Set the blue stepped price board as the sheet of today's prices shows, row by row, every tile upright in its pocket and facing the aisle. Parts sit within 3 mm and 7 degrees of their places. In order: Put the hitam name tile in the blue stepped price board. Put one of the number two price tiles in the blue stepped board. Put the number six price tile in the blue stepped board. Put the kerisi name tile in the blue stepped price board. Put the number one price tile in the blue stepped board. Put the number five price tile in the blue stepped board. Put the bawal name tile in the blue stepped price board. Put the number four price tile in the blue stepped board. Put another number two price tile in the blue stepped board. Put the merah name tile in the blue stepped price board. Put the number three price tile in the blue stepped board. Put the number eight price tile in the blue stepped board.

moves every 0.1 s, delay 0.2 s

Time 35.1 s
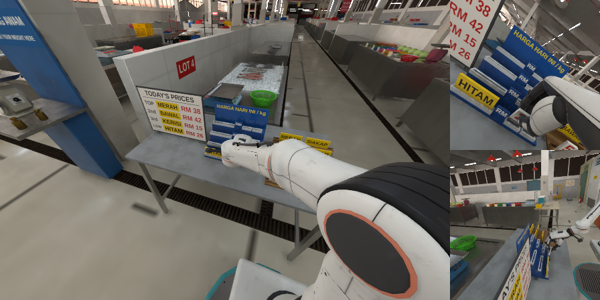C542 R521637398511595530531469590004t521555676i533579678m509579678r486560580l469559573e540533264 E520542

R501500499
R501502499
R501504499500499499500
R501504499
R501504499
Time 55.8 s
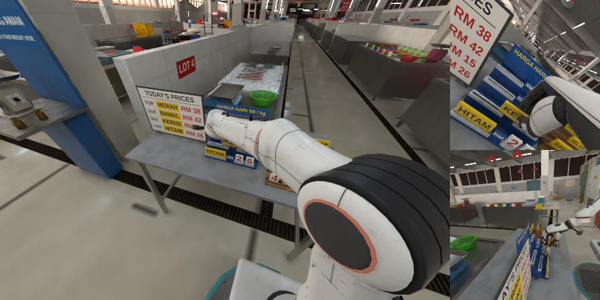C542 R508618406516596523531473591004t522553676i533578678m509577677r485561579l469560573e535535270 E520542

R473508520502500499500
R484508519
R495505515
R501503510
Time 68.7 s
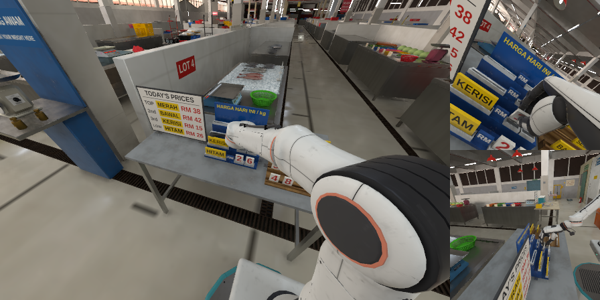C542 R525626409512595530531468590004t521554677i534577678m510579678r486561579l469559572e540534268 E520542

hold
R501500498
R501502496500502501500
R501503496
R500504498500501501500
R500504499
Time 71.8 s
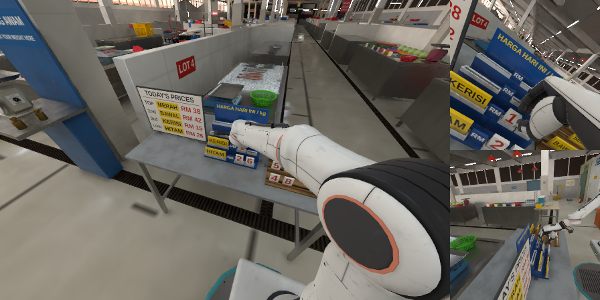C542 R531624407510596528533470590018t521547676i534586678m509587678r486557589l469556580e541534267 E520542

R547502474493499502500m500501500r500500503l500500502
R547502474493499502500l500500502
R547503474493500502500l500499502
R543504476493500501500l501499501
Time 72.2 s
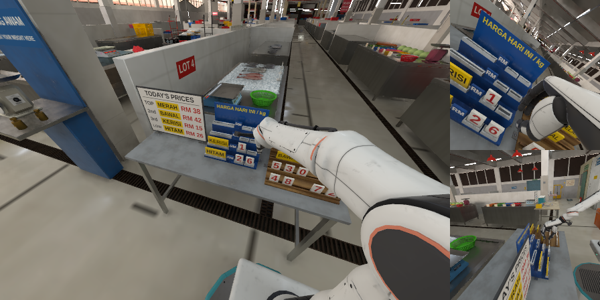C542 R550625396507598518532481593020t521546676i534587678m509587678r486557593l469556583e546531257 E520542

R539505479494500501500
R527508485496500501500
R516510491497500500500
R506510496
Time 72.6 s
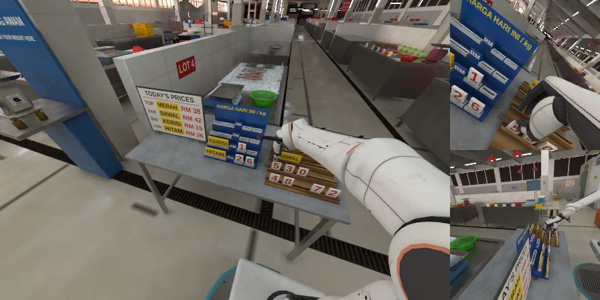C542 R567627386503599510532490594020t521546677i534587678m509587678r486557593l470555584e548531251 E520542

R502508499
R500504499
R500502499
hold
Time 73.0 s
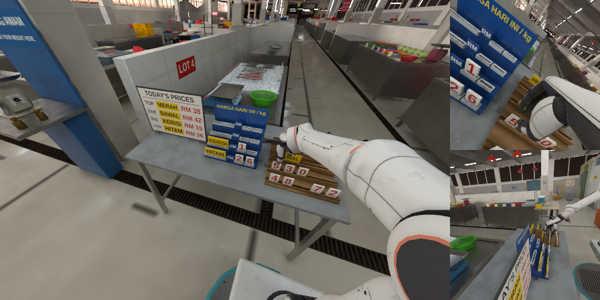C542 R570631384503600508532491594020t521546677i534587678m509587678r486557593l470555584e548531252 E520542

hold
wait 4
R500500500
hold
hold
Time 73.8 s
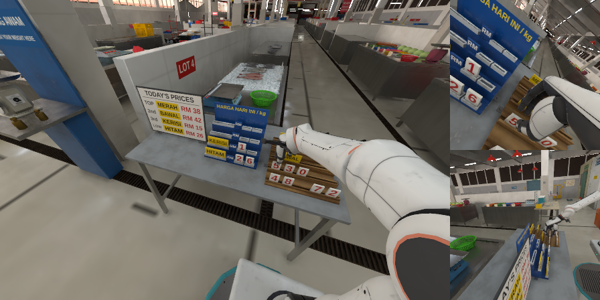C542 R570632384504600508532491594020t521546677i534587678m509587678r486557593l470555584e548531252 E520542

R500499499
hold
R500503499
R500509499
R500515499500499501500
R500518500t500503500i500496500m500497500
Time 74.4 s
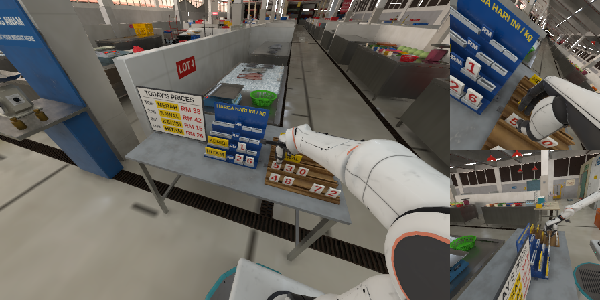C542 R569633385504600508532492594020t521546677i534587678m509587678r486557593l470555584e548531253 E520542

R500515500t500505500i500494500m500495500
R500510499i500493500m500495500
R500504499t500504500i500493499m500495500
Rt500504500i500493499m500495500
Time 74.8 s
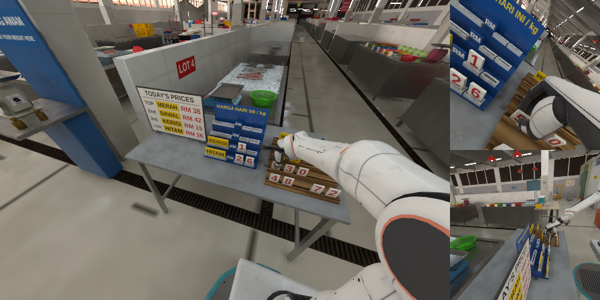C542 R569640385503600507531492595013t521549677i534582679m509583678r486557593l470555584e549531256 E520542

Rt500504500i500494500m500495500
Rt500499500i499500500m500494500
R500498499t500503499i499498499m500499499
R500497499t501509497i499496498m499498498r500501498l500500498
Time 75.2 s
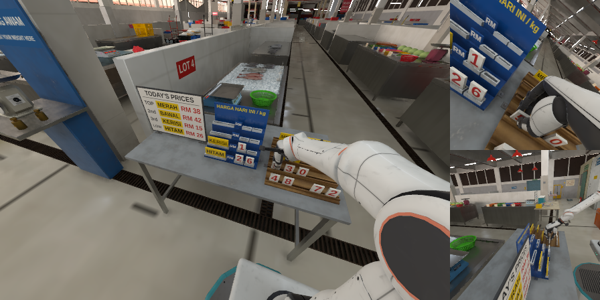C542 R569641385503600508531492595005t521551677i534577679m509578679r486557593l470555584e549531256 E520542

R500492499t501515496i499494498m499497498r500500496l501500496
R500486500t501514496i499493498m499495498r500500496
R498477501501500499500m500494497r500500496l501501496
R493472503r500500496l501501496
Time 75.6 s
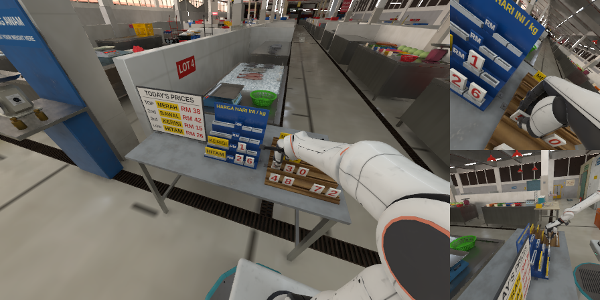C542 R569639385503600508532492595004t521553677i534577678m509578678r486557591l470555582e549531256 E520542

R483472508503500499500i498493497r500500496
R473476513505500498500r500501496l500501497
R464484517507500497500r499501496l500501497
R460489520508500497500
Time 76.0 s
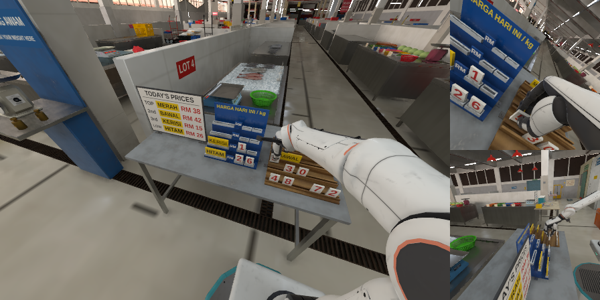C542 R564628388505599511532488594003t521553677i534576678m509578678r487557586l471556577e548531252 E520542

R459494521509500498500r499501497l500501497
R462497519508500498500
R469500516507499499500
R478502513505499499500r500502498l500501499
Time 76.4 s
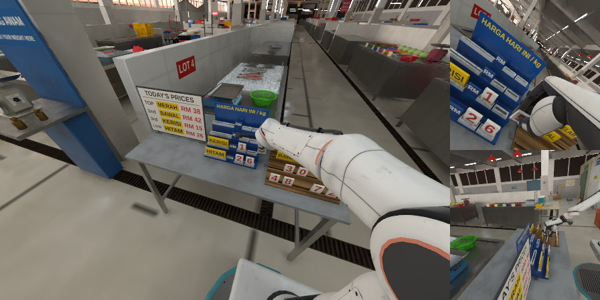C542 R547623397509597523531475592003t521553677i534576678m509578678r486558582l469558574e546531254 E520542

R488503509504500500500
R494504505502500500500
R499503501
R501502500
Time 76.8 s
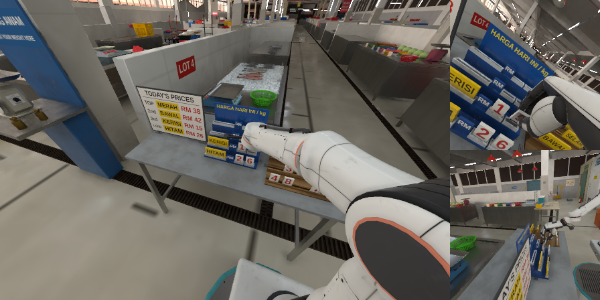C542 R539624403511595529531469590003t521553677i534576678m509578678r486560580l469559572e544532260 E520542

hold
hold
R501500499
hold
hold
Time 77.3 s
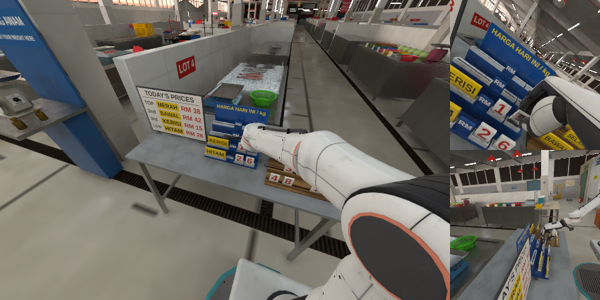C542 R538625404511595529530469590003t521553677i534576678m509578678r486560580l469559572e544532261 E520542

hold
R501500499501501501500
R501502499501503501500
R501503499501503501500
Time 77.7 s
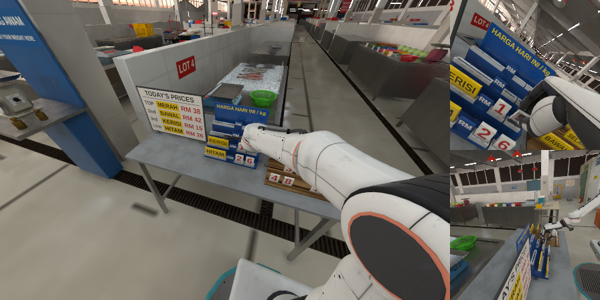C542 R539625404511595530531468590003t521553677i534576678m509578678r486560580l469559572e544532261 E520542

R501504499501502501500
R501504499
R501504499
R501504499
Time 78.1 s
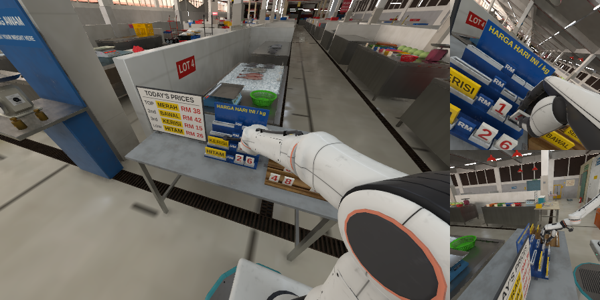C542 R539627404510595530534468588003t521553677i534576678m509578678r486560580l469559572e544532262 E520542

R501504499
R501503500
R501502501
R502502502
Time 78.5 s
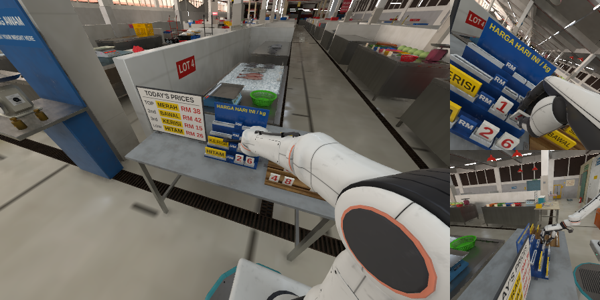C542 R539629404510595531534468588003t521553677i534576678m509578678r486560580l469559572e543532263 E520542

R502501503
R502501503
R502502504
R502502504
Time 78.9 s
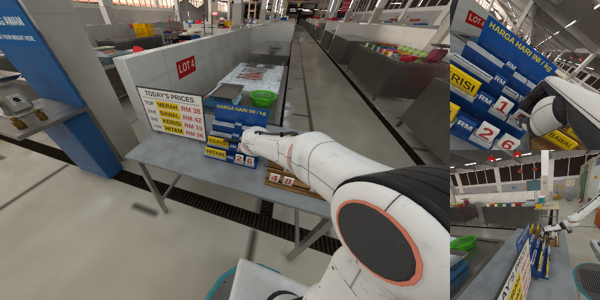C542 R539630405510595530534468588003t521553677i534577678m509578678r486560580l469559572e543533264 E520542

R502502503
R502501502
R501501501
R501501501
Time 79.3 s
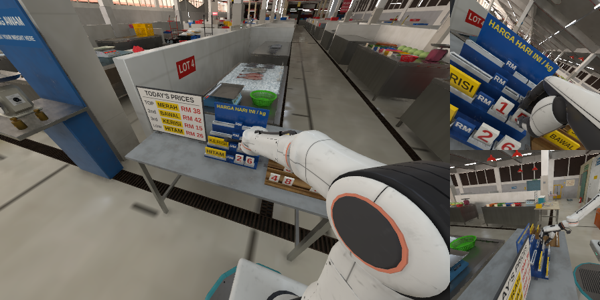C542 R540631407510595530534468588003t521553676i534577678m509578678r486560580l469559572e543533266 E520542

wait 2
Rt501506499i499496499m500497499
R501500501t500501500i500501500m500501500
Rt500499500
Rt500499500i500502500m500502500
Rt500499499i500502500m500504500
R501499500t500499499i500503500m500505500
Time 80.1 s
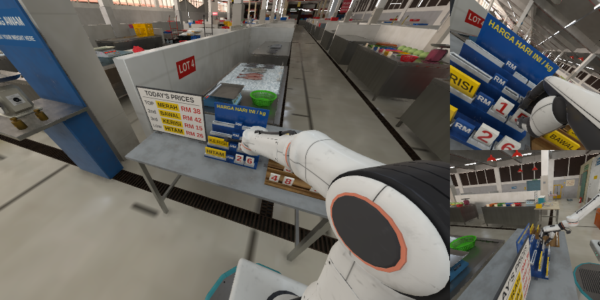C542 R540631407510595530534468588006t521551677i534578679m509578678r486560580l469559572e543533267 E520542

R501493499t500496500i500506500m500510501r500500504l501498504
R502486498t501496500m500511502r500498505l500498504
R507481496499500500500t501498500r500497511l501498508
R514481493498500501500t500501500m500500499r500498508l501498506
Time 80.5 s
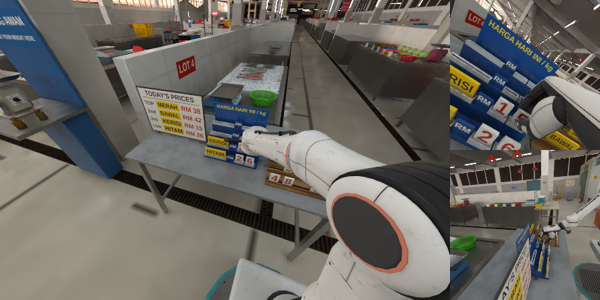C542 R540630407511595531534468588012t521548676i534582678m509581677r486560580l469559573e543533266 E520542

R530484492496499501500t500502500m500498499r500500506l500500504
R544491492494499502500t500499500i499502499m500499499r500500503l500500502
R552495492493499502500t500499500m500501500r500500503l500500503
R552498492493499502500
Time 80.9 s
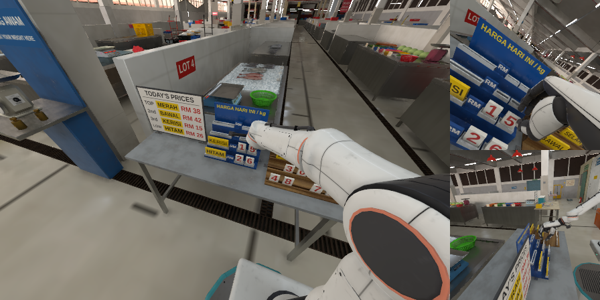C542 R546623405510596528534471589018t521547677i534585679m509587678r486557591l469556581e545532261 E520542

R552499493493499502500
R553500493493499501500l501500501
R548501493494499501500
R544502493494499501500
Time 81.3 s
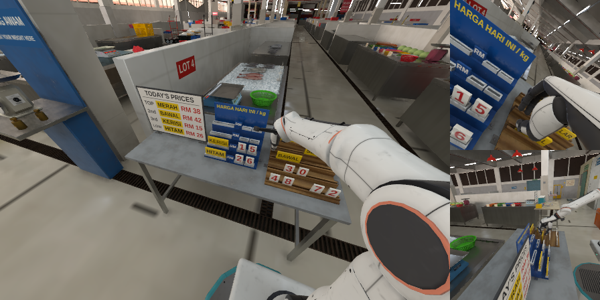C542 R569623401506598517533482593020t521546677i533587678m509587678r486557594l469556584e549532260 E520542

R533505494496499501500
R521509496497500500500
R509510498
R503507499
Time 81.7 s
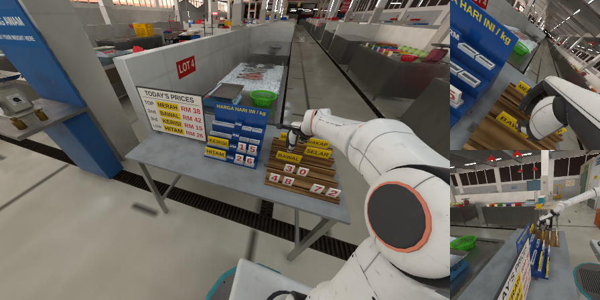C542 R586624398503600509532491594020t521546677i533587678m509588678r486557594l470556584e552533264 E520542

R500505498
hold
R500500499
hold
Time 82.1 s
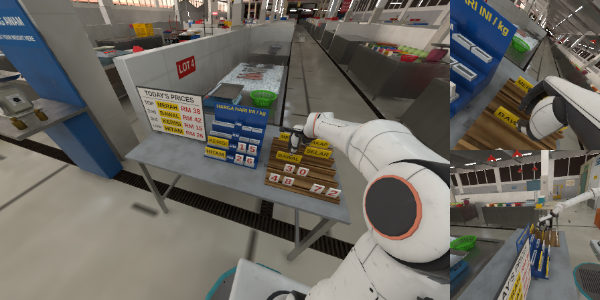C542 R589628397503600507532492594020t521546677i533587678m509588678r486557594l470556584e553533266 E520542

hold
hold
R499503499
R499509499
R499516499
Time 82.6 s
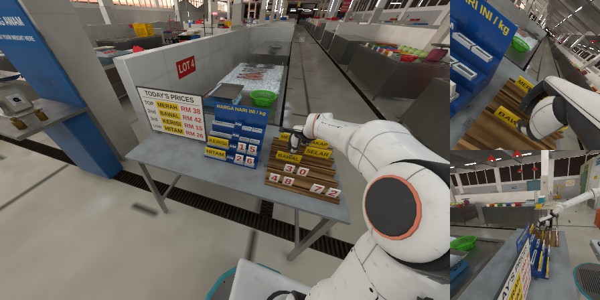C542 R589629397504600507532492594020t521546677i533587678m509588678r486557594l470556584e553533266 E520542

R500519499t500503500i500499500m500498500
R500516499t500505500i500496500m500496500
R500510499t500505500m500496500
R500504499t500504500i500496500m500495500
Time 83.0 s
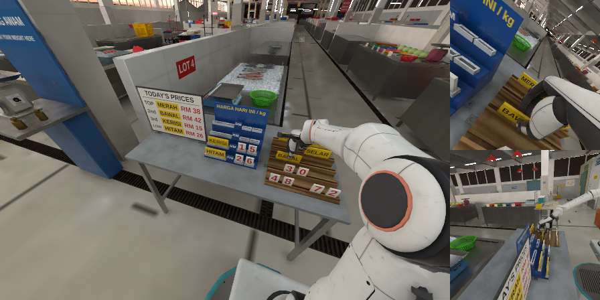C542 R589636397504600507532492594018t521547677i533587678m509587678r486557594l470556584e554534268 E520542

Rt500504500i500496500m500495500
Rt500504500i500496500m500495500
Rt500504500i500496500m500495500
R500498499t500499500i500496500m500501500
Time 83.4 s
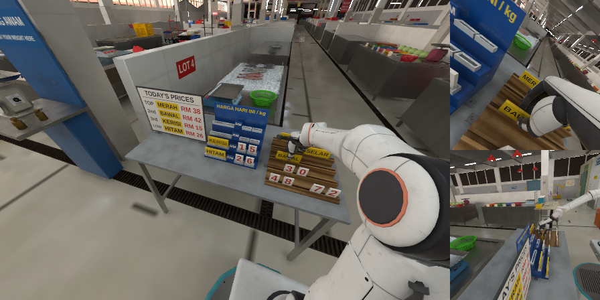C542 R589638398504600507532492594007t521553677i533581678m509581678r486557594l470556584e554534269 E520542

R500496499t500503499i500500499m500499499
R500491499t501508497i500499499m500497498r500500498l500500498
R500484499t501514496i499497499m499494498r500500496l500500496
R496474499501499500500t501514496i499495499m499493498r500500496l501501496
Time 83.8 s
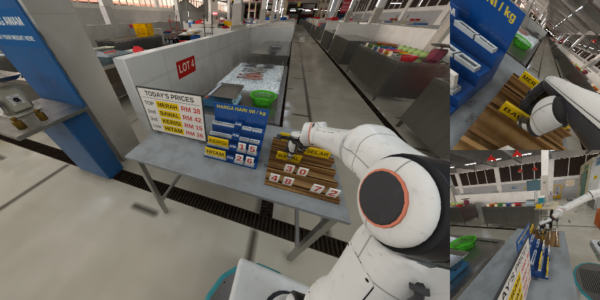C542 R589637397504600507532492594006t521552677i533579678m509580678r486557594l470556584e554534269 E520542

R490465500t501512496i499494498m499494497r500500496l501501496
R479460502501500499500m500494497r500500496l501501497
R468465504502500498500r500500496l500501497
R459472506502500498500r500501496l500501497
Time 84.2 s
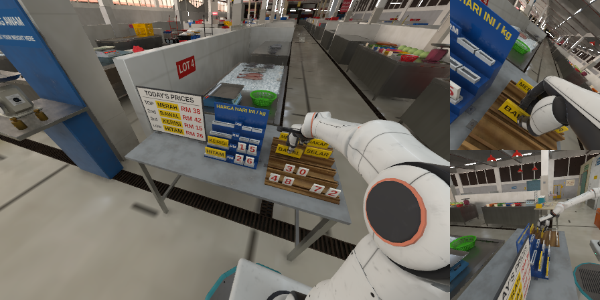C542 R585625398504600509532491594004t522555676i534580678m509579678r486557589l470557579e552533265 E520542

R454477506502500498500r500501496l500501497
R452482508503500498500
R452486509503500499500r499501496l500501497
R451490511503500499500
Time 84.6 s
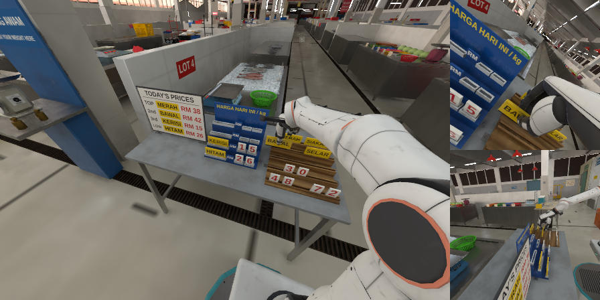C542 R568613401508599512532486594004t522554676i534579678m509579678r486558584l470558575e549532260 E520542

R451493511503500499500
R450496512503499498500r500502499l500500499
R452497513503499498500
R452500514503500499500
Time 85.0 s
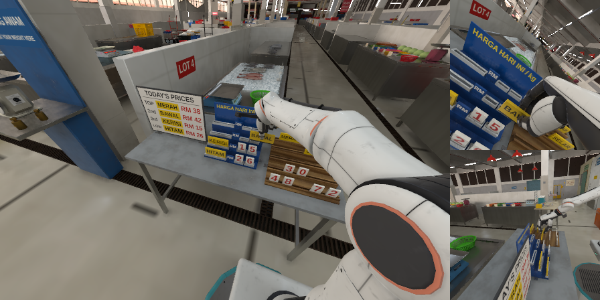C542 R546609407510598517532481593004t522554676i534579678m509579678r486558581l469559573e546532262 E520542

R452500514503500499500r499502499
R452500513503500499500
R452500513503499499500
R452500514503499498500
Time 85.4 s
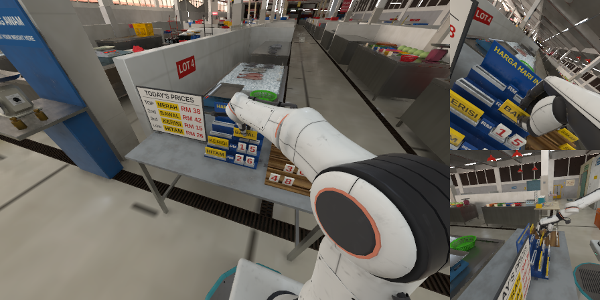C542 R525609414514597521531476592004t522554676i534579678m509579678r486561580l469559572e540534269 E520542

R452500515503500498500
R454501517503500499500
R460503519503499499500
R472505520503499499500
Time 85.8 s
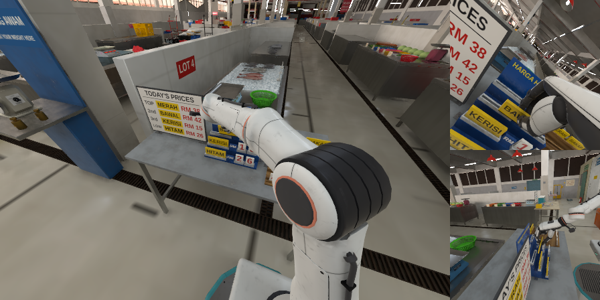C542 R505609421517596524531471591004t522554676i534579678m509579678r485561579l469559572e532539279 E520542

R485506519
R496504515502500500500
R501502510
R503500504
